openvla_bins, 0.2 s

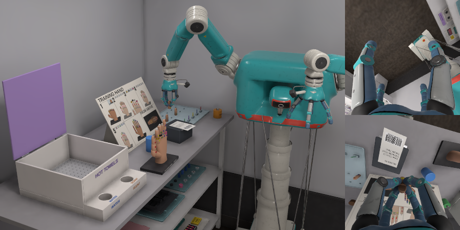R -15 -56 2145, -1 93 35, -86 17 -47, 10, tips 0 -12 122, 11 0 123, 0 12 122, -12 0 123. L 493 13 1561, 0 93 36, -93 -13 33, 126, tips 0 73 123, 73 0 123, 0 -73 123, -73 0 123. Base. Camera 921, 0 -93 -36

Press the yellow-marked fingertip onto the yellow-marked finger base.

122 133 91 128 128 128 0 128 128 128 128 128 128 128 128 128 128 128 128 128 128 128 128 128 128 255 128 128 128 128 128 128 128 128 128 128 128 128 128 128 128
